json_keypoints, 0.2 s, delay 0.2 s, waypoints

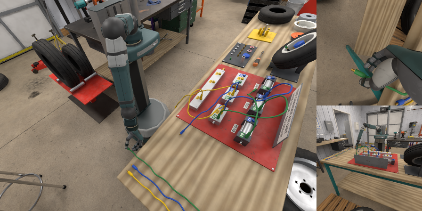R 430 -474 804, -8 -76 -64, 56 50 -66, 28, tips 15 25 124, 24 68 125, 7 68 125. Base. Camera 806 -578 1570, -45 44 -78, 77 63 -8
{"arm": {"points": [440.4, -382.7, 881.4, 417.0, -485.8, 819.9, 444.0, -462.1, 788.3], "thumb": [15.0, 25.2, 124.3], "index": [23.9, 68.1, 125.3], "middle": [6.7, 68.0, 125.5]}, "base": [0.0, 0.0, 0.000]}

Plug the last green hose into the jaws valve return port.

{"arm": {"points": [440.2, -381.8, 883.3, 416.9, -485.2, 822.0, 444.4, -460.9, 790.0], "thumb": [15.1, 25.0, 124.3], "index": [23.7, 69.1, 125.4], "middle": [6.8, 67.9, 125.5]}, "base": [-0.1, 0.0, 0.001]}
